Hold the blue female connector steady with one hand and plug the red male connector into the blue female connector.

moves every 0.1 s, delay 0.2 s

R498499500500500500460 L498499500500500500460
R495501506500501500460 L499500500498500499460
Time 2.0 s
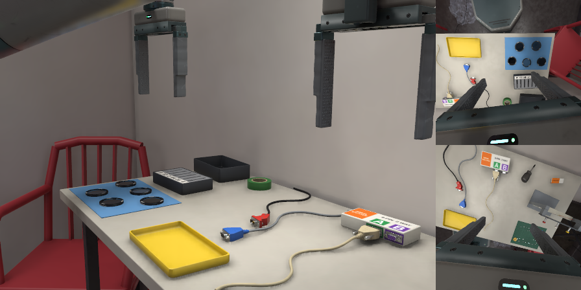C510 R549518389500600500565500424128e513467314 L470512487500600500435500576128e393457522

R491506515500503500460 L500501500494501498460
R484512528500505500460 L503505500489501497460
R478519541500506500463 L506509500484502495467
R473525552500506500500 L510515499480502494500
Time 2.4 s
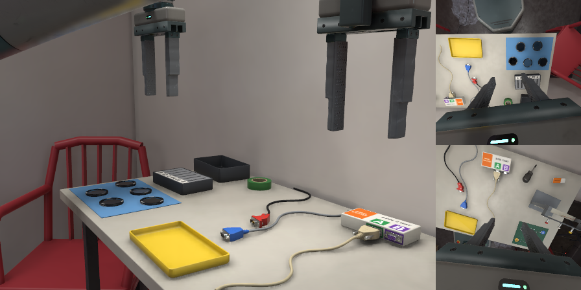C510 R547520393500600500563500422049e514467317 L470512487501600495435505576047e391459523

R470529558500507500500e510500543 L514519497478503493500
R468532561500507500500e509499548 L517523496477503493500
R467534562501507500500 L519525494477503493500
R467535562501506500500 L520526494477502492500
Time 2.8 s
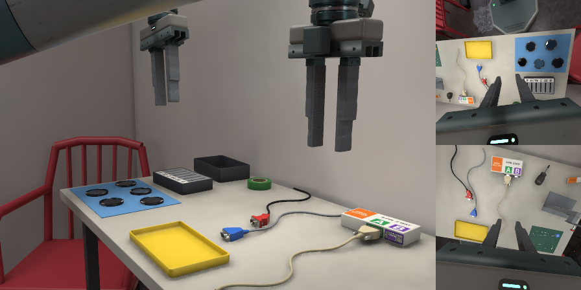C510 R538529411500600499557499418040e517467330 L475518486507595471439527574041e389471529

R467536562501506500500 L520527493477502492500
R467538561501506500500 L520528493477502492500
R468539560501506499500e502514560 L521528493477502492500
R471540555501506499500e499513558 L520526492479501492500
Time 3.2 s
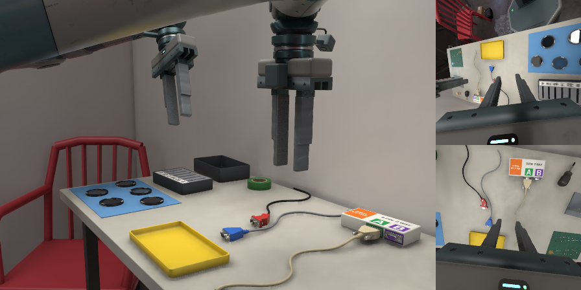C510 R528541432500600499551499414040e519469348 L482527484514584447444550566041e390487531

R475538547501506500500 L517523492481501493500
R481534535501505500500 L513518493485501494500
R486528523501504500500 L510513494489501495500
R492519513 L507508495493500497500
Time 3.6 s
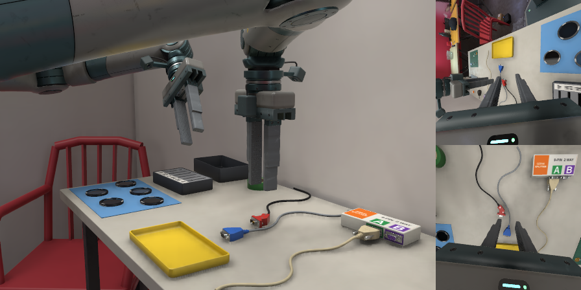C510 R520554449500600499545499411040e519474364 L488536482518568429450568553041e391502531

R496512506501502500500 L503504497496500498500
R498505502 L501501498
hold
hold
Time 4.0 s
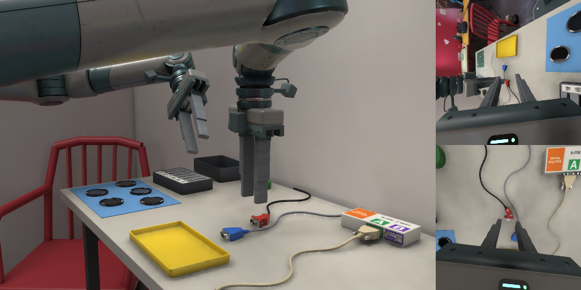C510 R518560452500600500543500410040e518476368 L490538481520563425452573549041e392506530

hold
hold
hold
R499498499 L498499499
R498498499 L498498499
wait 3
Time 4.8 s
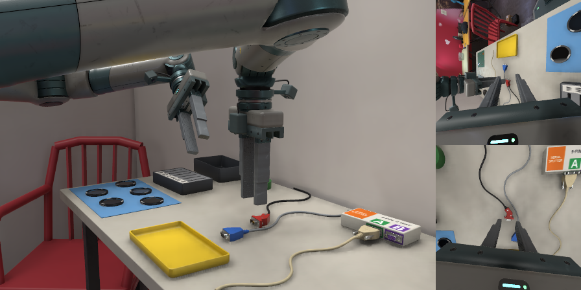C510 R518560452500600500542500409040e519477368 L490538481520563425452573548041e392506530

hold
R500504499500499500500
R500510499
R500521499500498500500
R500528499
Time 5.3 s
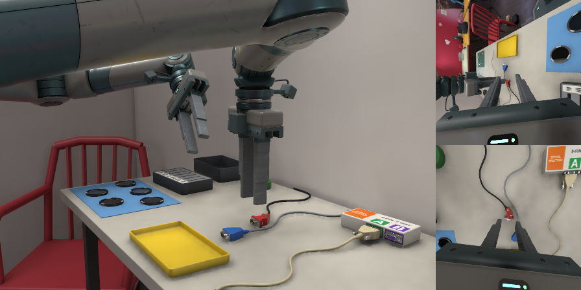C510 R518560452500600500542500409040e519477368 L490538481520563425452573548041e392506530

R500526499
R500520499
R499511499
R499507500
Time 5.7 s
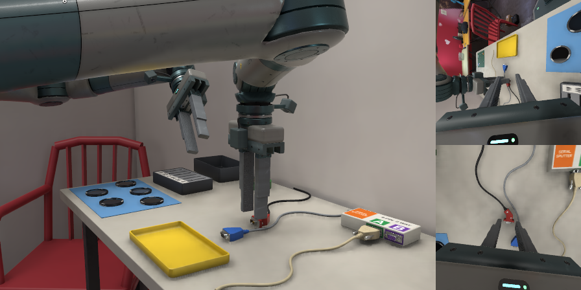C510 R518569452500600500544500410040e519482368 L490538481520563425452573548041e392506530

hold
R499501500
hold
R499499499500500500460
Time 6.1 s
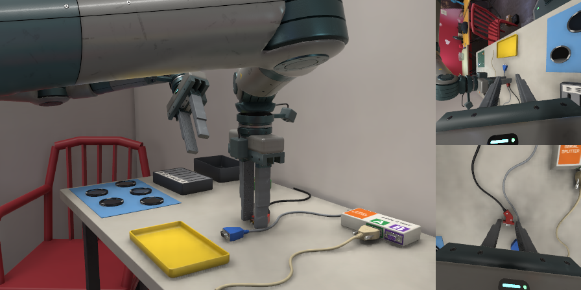C510 R518571452500600500544500410040e519483369 L490538481520563425452573548041e392506530

hold
hold
hold
hold
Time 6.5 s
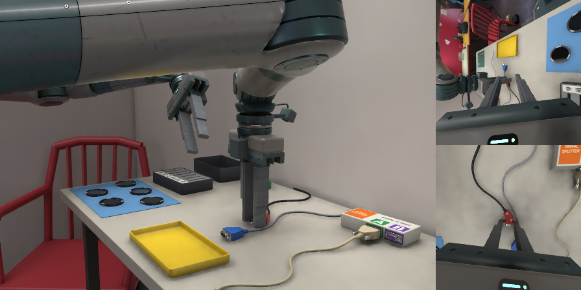C510 R518571452500600500544500410031e519483369 L490538481520563425452573548041e392506530

hold
R497490500 L500501498497500499500
R494480501501500501500 L502504496494500498500
R486468504503498505500e499487497 L506509492490501496500
R476461508506497510500 L510514488487501495500
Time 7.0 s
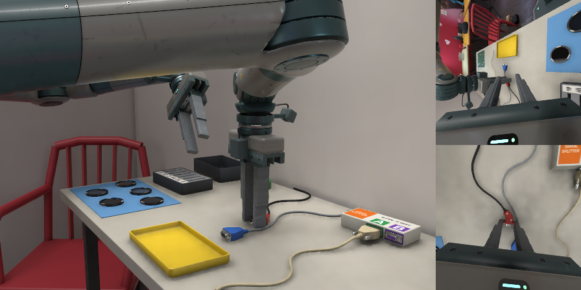C510 R518570451500600500544500410031e519482368 L490538481520562424452574547041e392508530

R464460512509495515500 L514518483484501494500
R455463514511494519500 L516522482483501493500
R454472513512494520500 L516520483484500494500
R460480512511495518500 L513517486486500494500
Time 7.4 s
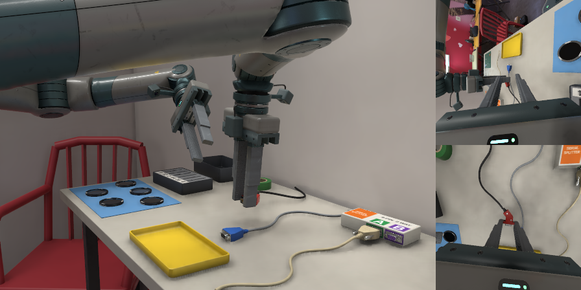C510 R511560454491599505546509412031e519479366 L493542478522551417456581538041e393515527

R471487509510496515500 L509511490489500495500
R481492506507497511500 L505507493492500496500
R489496503505498507500 L502503496
L500501498497500499500
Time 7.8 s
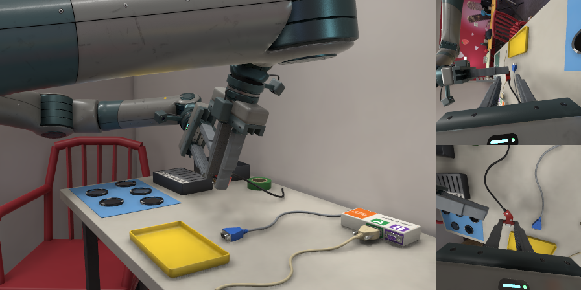C510 R498552458469594517547531418031e521484361 L498548473524533409463590523041e397528520

hold
hold
hold
L502502490500500499500
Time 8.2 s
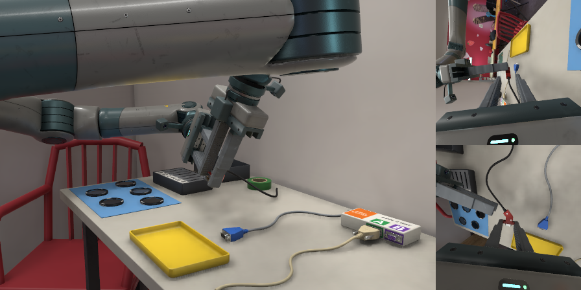C510 R496552459465591520547536419031e521485360 L499549472525530408464591520041e398529520

L505505480e506504493
R499499499 L507508472e507506491
L507508471e507506491
L505506476
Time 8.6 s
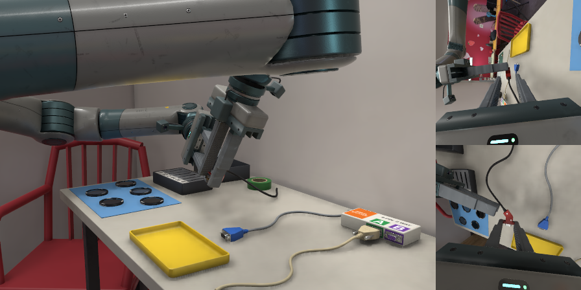C510 R496552459465591520547536419031e521485360 L500550468525529408465592519041e399530518

L503504483
hold
L500500496
hold
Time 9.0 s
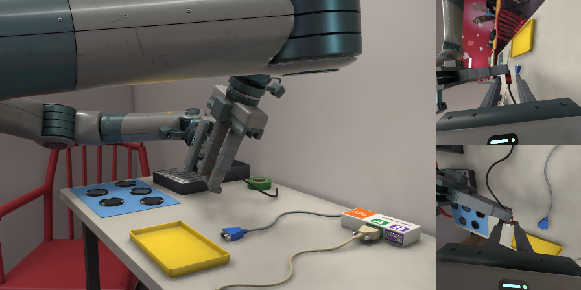C510 R496552459465591520547536419031e521485360 L502553461525529408465591519041e400532517

L499499499500500499460
R499499500
hold
hold
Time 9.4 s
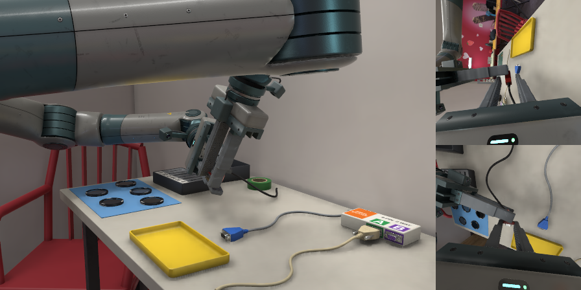C510 R496552459465591520547536419031e521485360 L502553460525529408465592519040e400532516

hold
hold
R499499500500500501523
hold
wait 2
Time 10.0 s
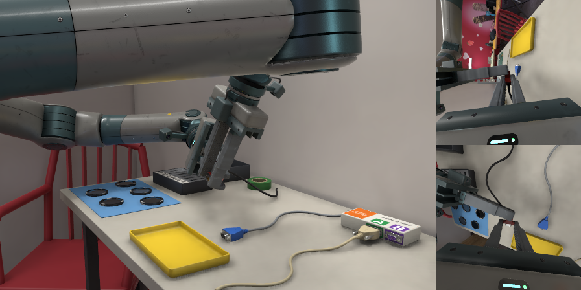C510 R496552459465591520547536419042e521485360 L502553460525529408465592519015e400532516

R501494498
R505484495
R512475486498500499500e499485493
R519470474494500497500
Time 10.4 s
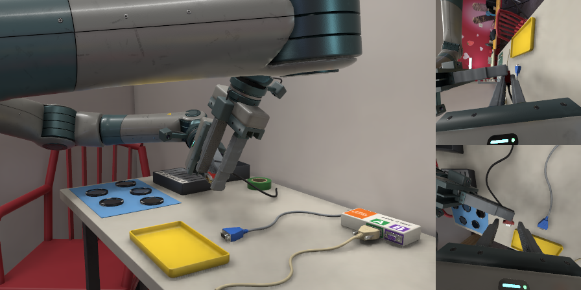C510 R497550458464591520547536419054e521485360 L502553460525529408465592519015e400532516

R522481462488501495500
R521504452481501493500
R517528452478501492500
R511542460479501492500e500504511
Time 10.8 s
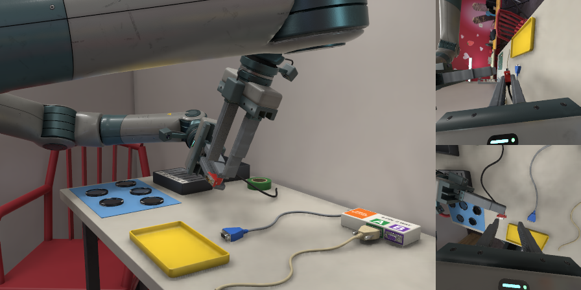C510 R503544448468594510548525416054e521479356 L502553460525529408465592519015e400532517

R506542473484500493500e500508514
R502535484489500495500e500508515
R499524492493500496500
R499514496
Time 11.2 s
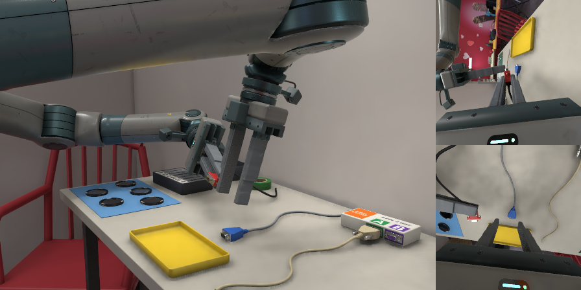C510 R507557437475597491548504412054e521480358 L503553460525529408465592519015e400532516

R499506499498500499500
R499502500
R499500500
hold
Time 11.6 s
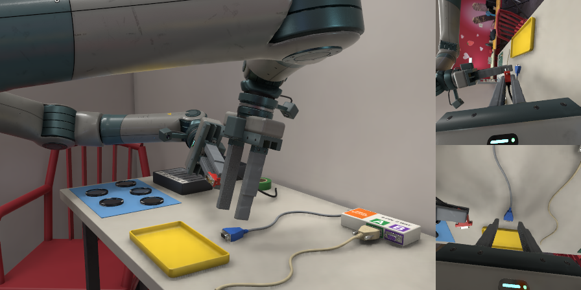C510 R507561436477597488548500412054e521481360 L502553460525529408465592519015e400532516

hold
R499508500 L498498500498497507500
R500517501500501499500 L497498499495493516500
R500523501 L496499498491488526500
R500523501 L495499498488485534500
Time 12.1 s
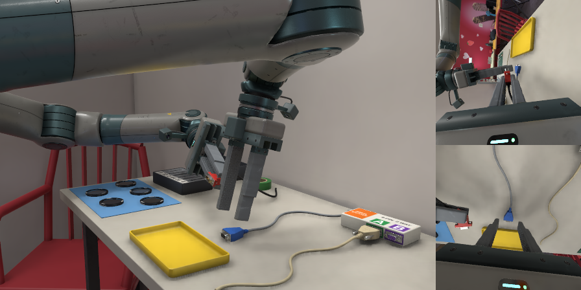C510 R507562436477597488548500412054e521482360 L502553460525529408464591519015e400532516

R500518500 L492499496485482541500
R499513500500500500460 L491499495484481544500
R499506500500500500460 L491499495485483540500e483492515
R499502500500500500460 L492499496488486532500e488493512
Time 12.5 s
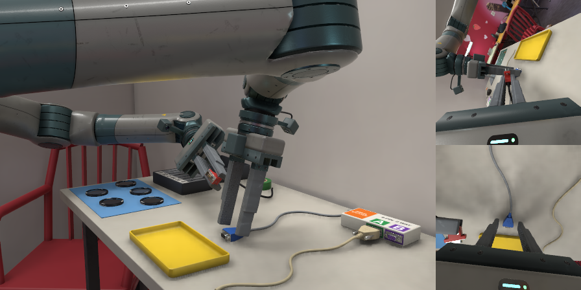C510 R507570436477597488547500412054e521486361 L501553459530528409428569497015e394531521

R499500500500500500469 L494499498492491520500e494496507
Le498500502
hold
L499499500
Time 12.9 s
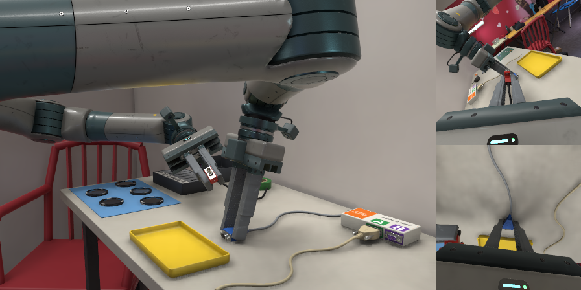C510 R507571436477597487547500412031e521487362 L499553458535527410411541478015e391529525

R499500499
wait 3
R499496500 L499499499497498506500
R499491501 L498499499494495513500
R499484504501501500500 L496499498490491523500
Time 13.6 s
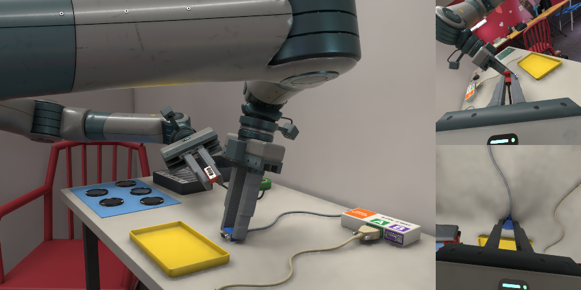C510 R507571436477597488547500412031e521487361 L499553458535527410411538476015e390529525

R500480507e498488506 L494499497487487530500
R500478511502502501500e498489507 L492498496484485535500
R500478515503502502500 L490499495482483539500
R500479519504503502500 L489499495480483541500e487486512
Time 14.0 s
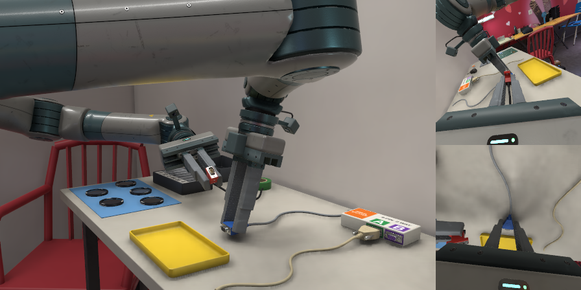C510 R507568437477597488547500412032e521485362 L498553458537526411407515466015e388528526

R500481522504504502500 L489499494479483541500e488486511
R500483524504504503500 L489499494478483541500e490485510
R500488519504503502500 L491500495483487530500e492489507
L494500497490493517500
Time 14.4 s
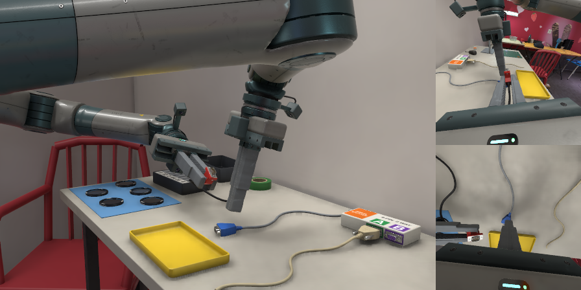C510 R508560444474596493543505410000e520482365 L495553456543525413423459450015e382522532

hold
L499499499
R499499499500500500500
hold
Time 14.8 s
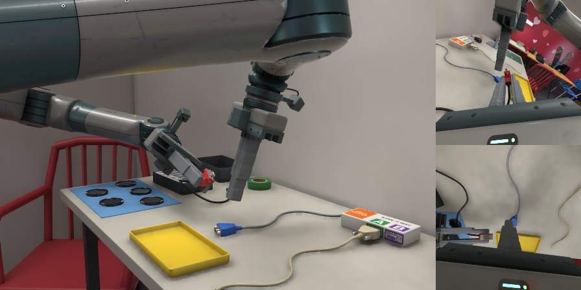C510 R508558448473596496542508409000e520482366 L493553455546524414438439450015e381520533

hold
R496499496499502500540 L498499499497498505500
R493499492498504499540 L496499499493495512500
R491501488497509498540 L492498499488492520500
R489503486495512497500 L487497499484489526500
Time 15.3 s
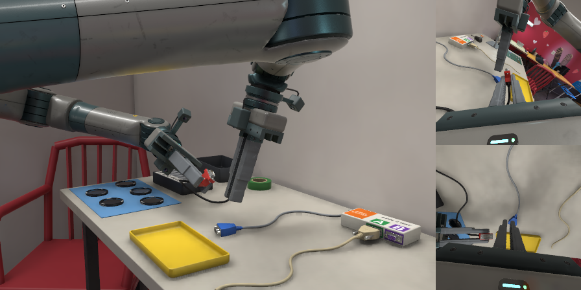C510 R507558447473596496540507409039e520481365 L493553455546524414442434451015e381520533

R490508487495513498500 L484497499481487532500
R492514489495512498500 L482497499478486534500
R495521492 L483498499479487533500
R497524495 L485498499481488529500
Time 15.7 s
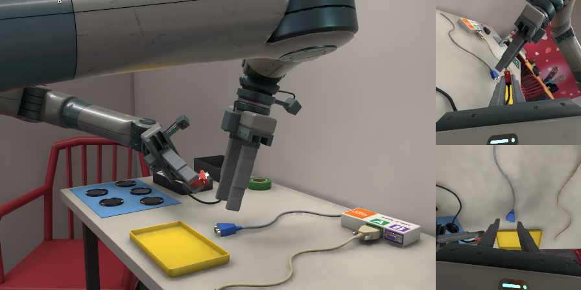C510 R504560443474597495529502404049e520481363 L489553455549522416469414459015e378517535

R498523497 L490498499485491523500
R498520498 L493498499489494516500
R499515499 L496499499493496510500
R499510500500500500460 L498499499496498505500
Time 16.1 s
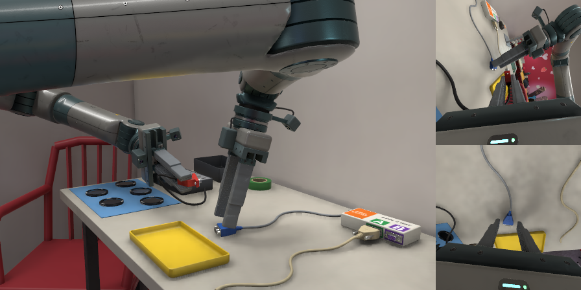C510 R503568442475597494524500403049e521484362 L485552455553521418504403477015e373513538

R499505500500500500460
R499502500500500500460
R499501500500500500490
R499501499500500500490 L499499500500500500500
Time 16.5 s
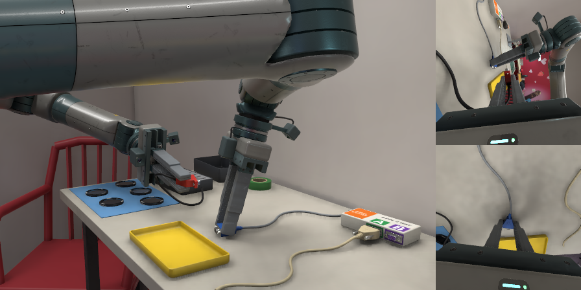C510 R503571442475597494524500403031e521486363 L485552454554521418510402482015e372513538

R499501499500500500490
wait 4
R499492501e499495504
R499482504e498489506
R500470514503499501500 Le504498499
R499463524505497503500
R497462537509496504500
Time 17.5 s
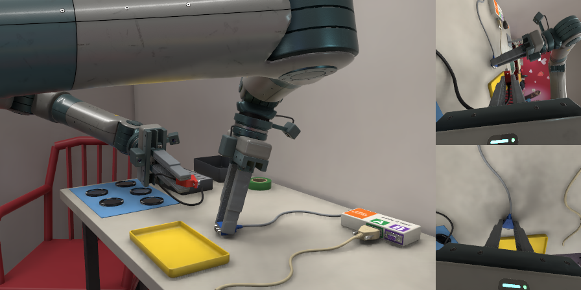C510 R503569442475597494524500403031e521485363 L485552454554521418511402482015e372513538

R494466545511494505500
R488474542512494505500
R483481534511495505500
R482489520509497504500
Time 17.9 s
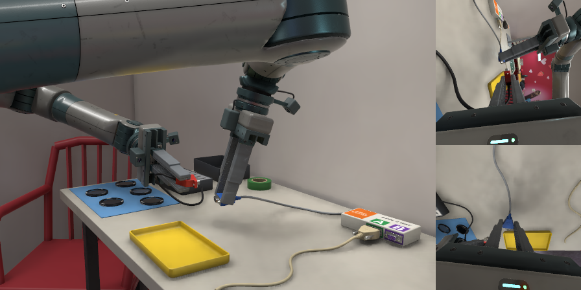C510 R503557455470595502529511405031e519482370 L485552454554521418511402482015e372512538

R485494509
R491497502503499501500
hold
hold
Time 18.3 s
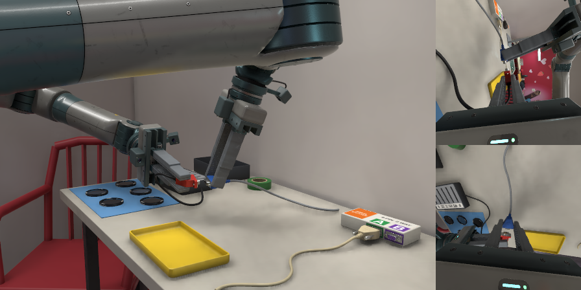C510 R498553461466594509532520407031e519483370 L485552454554521418511402482015e372512538

hold
R499499499
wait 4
L500501500501499500500
L501502501501498499500
hold
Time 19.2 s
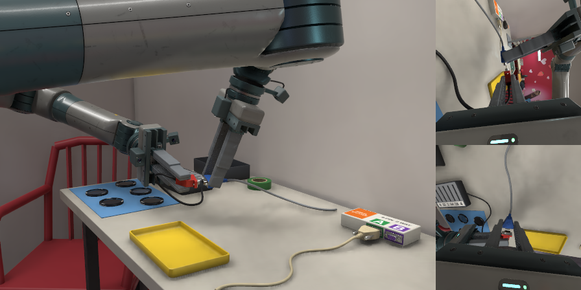C510 R497553461466594509532521408031e519483370 L485552454554521418511402482015e372512538

L501501501
L501500500
L502500500
L502499500
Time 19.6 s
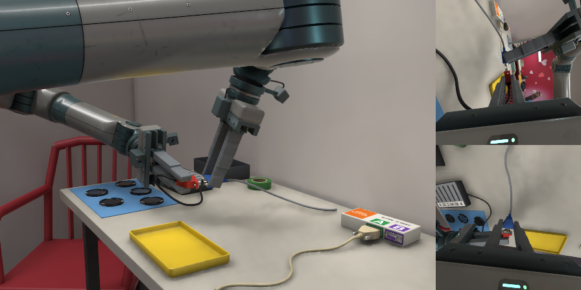C510 R497553461466594509532521408031e519483370 L485553455555521420510402481015e372512538

L503499501
hold
L502499500
L502499500
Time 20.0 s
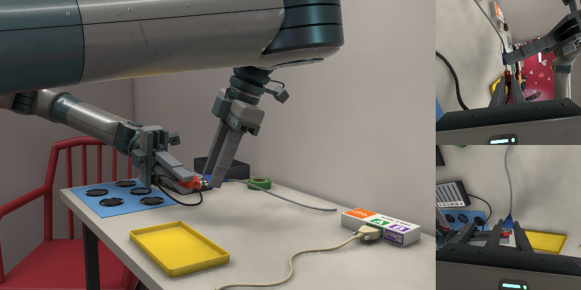C510 R497553461466594509532521408031e519483370 L486553455555521420510402481015e373512538

R498499499 L502499500
R497499499 L503499501
R496499498 L504499501
R495499498 L505499502
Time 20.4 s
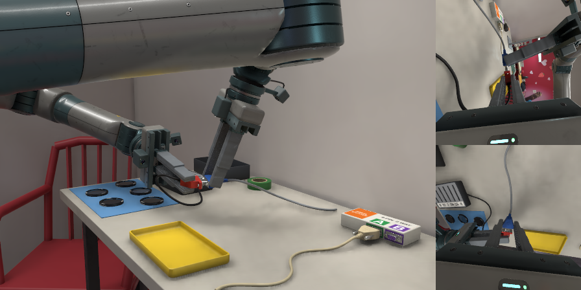C510 R497553461466594510532521408031e519483370 L487553455555521419510402481015e373512538

R494499498 L506499502
hold
hold
hold
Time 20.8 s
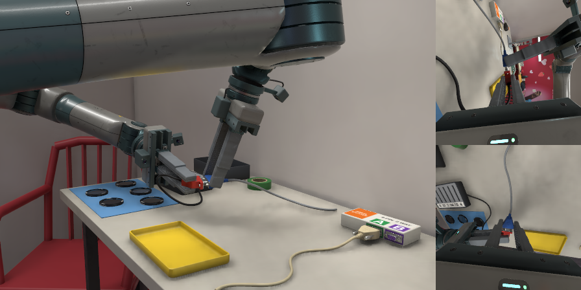C510 R497553461468594510532521408031e519483369 L487553456554521419510402481015e374512537

hold
hold
R492499498 L505499502
L506499503
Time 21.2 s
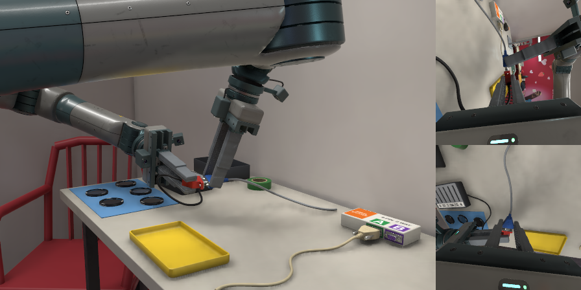C510 R497553461468594510532521408031e519482369 L488553456554521419510402481015e374512537

R491499498 L507499503
L508499503
R490499498 L508499503
R489499498 L508498503
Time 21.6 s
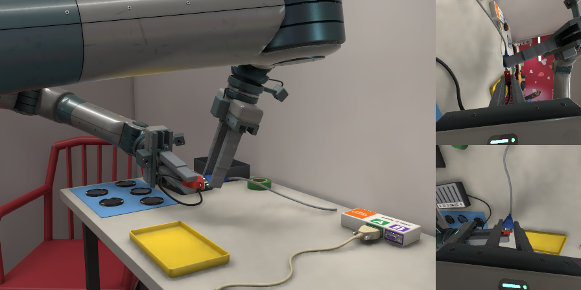C510 R497553461468594510532521407031e519482369 L488553456554521418510402481015e375513537

hold
R489499498
L507499503
R490499498
R491499499 L505499502
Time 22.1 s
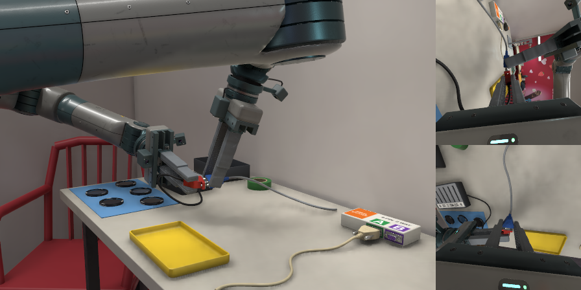C510 R497553461469594511532521407031e519482369 L488553456554521418510402481015e375513537

R493499499 L502498501
R494499500 L499498501
R496500500 L497499500
R498500500 L496499499
R500500500 L496499498
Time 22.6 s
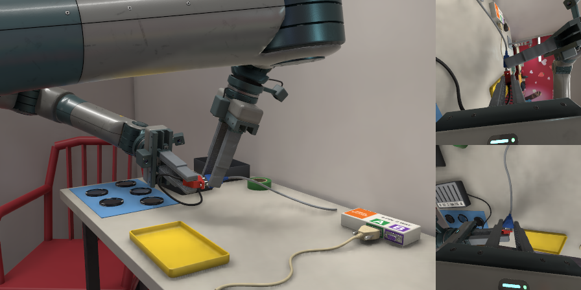C510 R497553461467594510532521408031e519482369 L488553456555521419510402481015e375512537

hold
hold
hold
hold
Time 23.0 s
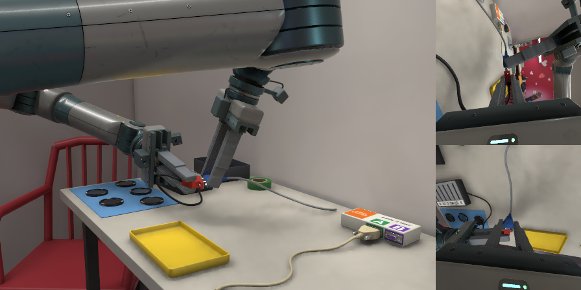C510 R496553461465593509532521408031e519483370 L487553456556521420510402481015e373513538

hold
R500499500 L499498499
R500499499500500499510 L500499499
R500499499500500499508
Re499497503 L500499500
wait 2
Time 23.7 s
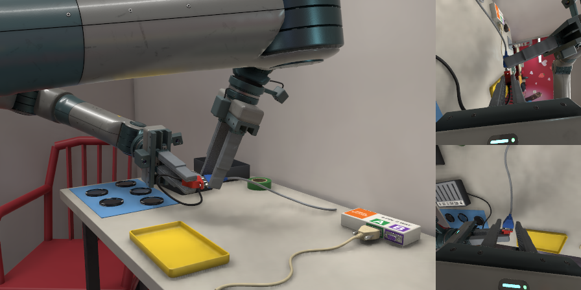C510 R497553461466593509532521408039e519483370 L488553456555521420510402481015e374513538

R499500500502501497500
R499501501503502494500
R500503501504502490500
R500503501504502488500
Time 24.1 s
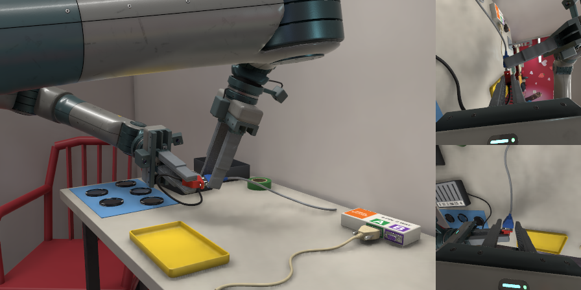C510 R496553461467594510532521408039e519482370 L488553456555521420510402481015e374513538

R500503501503502490500
R500501500502501493500
R500500500
R500500499501500499500
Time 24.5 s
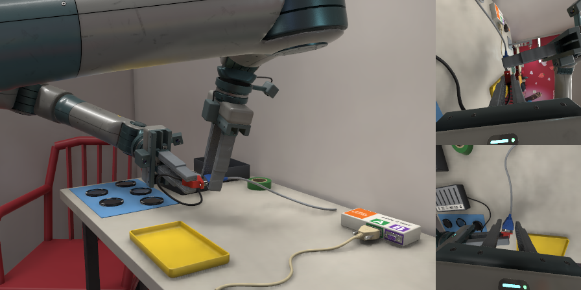C510 R497555462479597515532521408039e519479368 L488553456555521420510402481015e374513538

hold
hold
hold
R499498500502501496500
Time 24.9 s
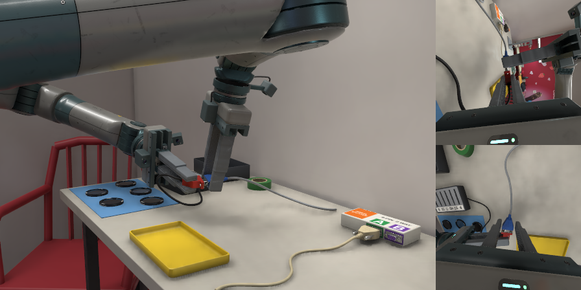C510 R497555462480597516533521408039e519479367 L488553456555521420510402481015e374513538

R499497500504502494461
R499496499505502494500
hold
R500498499
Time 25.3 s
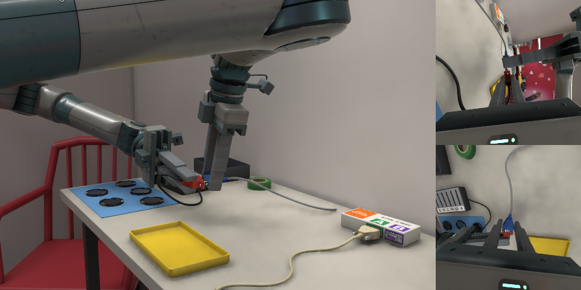C510 R497554462485597519532523408031e519478365 L488553456555521419510402481015e374513538

hold
hold
R499499500499499502500
R499499499498499505500
